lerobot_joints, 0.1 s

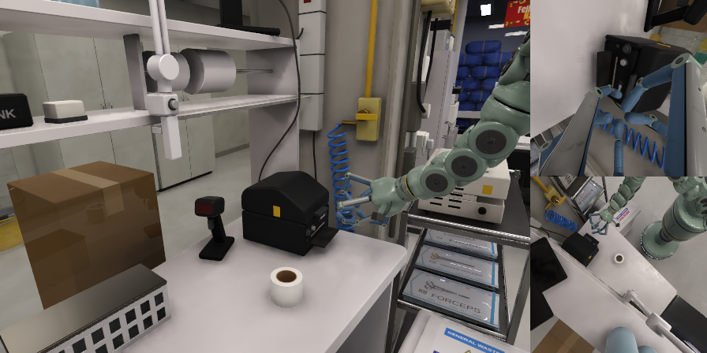R joints 1 20 22 25 -81 -11 45, 671 37 965, 70 44 -56, 70 -25 67, 9, tips 0 0 192, 15 -5 133, 9 13 134, -9 13 133, -15 -5 133. Torso joints 247. Camera -64 380 1331, 94 -17 -31, -19 -98 -3
{"j1.pos": 0.6, "j2.pos": 20.0, "j3.pos": 21.9, "j4.pos": 25.4, "j5.pos": -81.1, "j6.pos": -11.2, "j7.pos": 44.6, "grip.pos": 5, "thumb_x.pos": 0.0, "thumb_y.pos": 0.2, "thumb_z.pos": 191.6, "index_x.pos": 15.1, "index_y.pos": -4.9, "index_z.pos": 133.4, "middle_x.pos": 9.2, "middle_y.pos": 12.6, "middle_z.pos": 133.6, "ring_x.pos": -9.2, "ring_y.pos": 12.6, "ring_z.pos": 133.3, "little_x.pos": -15.1, "little_y.pos": -4.9, "little_z.pos": 133.4, "t1.pos": 247.1}

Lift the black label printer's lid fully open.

{"j1.pos": 0.3, "j2.pos": 19.9, "j3.pos": 22.4, "j4.pos": 25.4, "j5.pos": -81.9, "j6.pos": -11.1, "j7.pos": 44.8, "grip.pos": 5, "thumb_x.pos": 0.0, "thumb_y.pos": 0.2, "thumb_z.pos": 191.5, "index_x.pos": 14.9, "index_y.pos": -4.6, "index_z.pos": 133.6, "middle_x.pos": 8.9, "middle_y.pos": 12.9, "middle_z.pos": 133.5, "ring_x.pos": -8.9, "ring_y.pos": 12.9, "ring_z.pos": 133.2, "little_x.pos": -14.9, "little_y.pos": -4.6, "little_z.pos": 133.6, "t1.pos": 233.9}
